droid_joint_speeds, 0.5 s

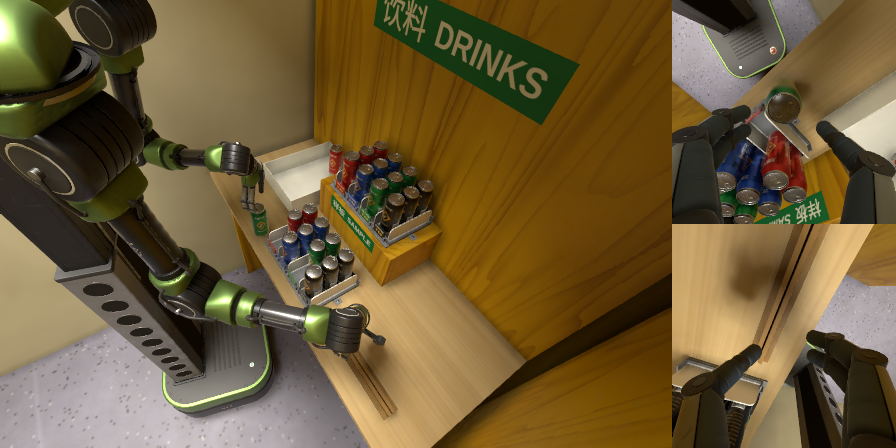R joints 31 3 94 38 -86 105, 475 -380 130, 0 0 -100, -71 -70 1, 49, tips 0 -33 145, 12 32 146, -12 33 146. L joints -36 -23 128 -42 -105 -95, 306 146 193, 1 0 -100, 49 87 0, 72, tips 0 45 146, 12 -44 147, -12 -44 146. Torso joints 831. Base. Camera 293 -662 1010, 23 60 -77, 96 -29 6

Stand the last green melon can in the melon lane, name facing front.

[0.00, 0.01, -0.01, 0.00, 0.00, 0.00, 0.61, 0.000, 0.000, 0.000, 0.000, 0.000, 0.000, 0.000, 0.000, 0.000, 0.02, -0.06, -0.09, 0.05, 0.28, -0.13, 0.42, 0.000, 0.000, 0.000, 0.000, 0.000, 0.000, 0.000, 0.000, 0.000, 0.000, 0.000, 0.000, 0.000]
